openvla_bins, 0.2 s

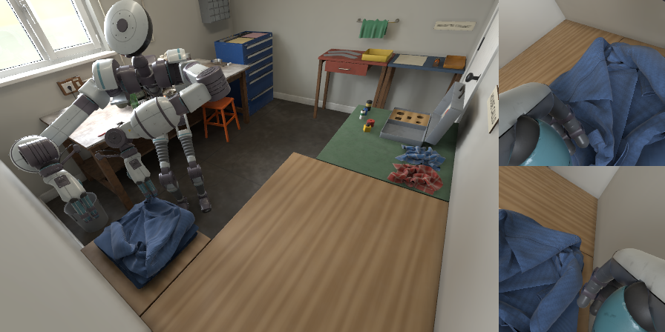R -594 163 867, 8 77 63, 69 41 -59, 59, tips 21 18 153, 30 98 154, 6 98 154. L -444 114 1010, 6 77 64, -71 -41 57, 39, tips 22 -28 153, 30 -87 155, 6 -88 155. Base. Camera 797, -8 -77 -63

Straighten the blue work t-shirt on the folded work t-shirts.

128 128 128 128 128 128 127 128 128 128 128 128 128 128 128 128 130 132 130 126 125 126 64 128 122 126 128 132 126 128 129 127 128 128 128
